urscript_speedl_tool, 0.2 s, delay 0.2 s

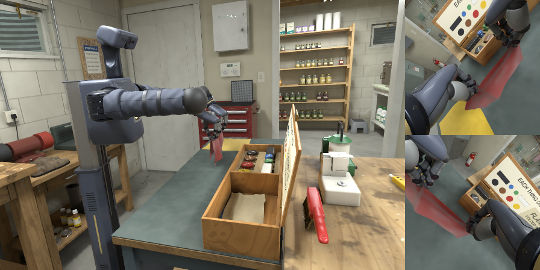R 31 308 1159, 3 100 -1, 99 -3 -11, 0, tips 15 34 124, 21 47 124, 5 49 125, -13 47 122, -27 49 109. L 72 308 1313, 2 100 -2, -80 2 60, 0, tips 16 -43 124, 22 -53 127, 3 -48 126, -12 -47 122, -28 -49 110. Base. Camera 432, -2 25 97, 100 7 0

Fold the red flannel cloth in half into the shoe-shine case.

speedl(in_tool([0.001, 0.003, -0.106, 0.00, 0.00, 0.00]), a=5) # right
rq_move(255) # right
set_thumb([0.000, 0.000, 0.000]) # right
set_index([0.000, 0.000, 0.000]) # right
set_middle([0.000, 0.000, 0.000]) # right
set_ring([0.000, 0.000, 0.000]) # right
set_little([0.000, 0.000, 0.000]) # right
speedl(in_tool([0.001, -0.001, -0.108, 0.00, 0.00, 0.00]), a=5) # left
rq_move(255) # left
set_thumb([0.000, 0.000, 0.000]) # left
set_index([0.000, 0.000, 0.000]) # left
set_middle([0.000, 0.000, 0.000]) # left
set_ring([0.000, 0.000, 0.000]) # left
set_little([0.000, 0.000, 0.000]) # left
set_base([0.000, 0.000, 0.00])
